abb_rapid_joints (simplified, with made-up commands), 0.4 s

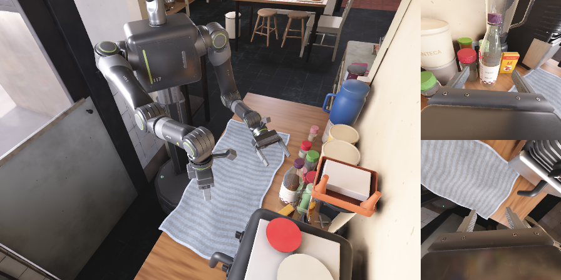R joints 74 -5 40 9 -110 121, 688 -36 302, 1 1 -100, 99 -16 1, 66. L joints 0 11 108 -3 -35 15, 583 309 172, 95 9 -30, 10 -100 1, 98. Torso joints 814. Camera 1128 -139 971, -67 20 -71, 34 94 -6
T_ROB_R: MoveAbsJ [74.1,-4.6,40.5,9.4,-109.8,120.7], v10, fine, tool0;
T_ROB_R: g_MoveTo 66.5;
T_ROB_L: MoveAbsJ [-0.3,11.2,107.7,-2.9,-35.4,15.1], v10, fine, tool0;
T_ROB_L: g_MoveTo 97.6;
Set_torso [813.9];

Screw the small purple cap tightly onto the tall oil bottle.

Stop;
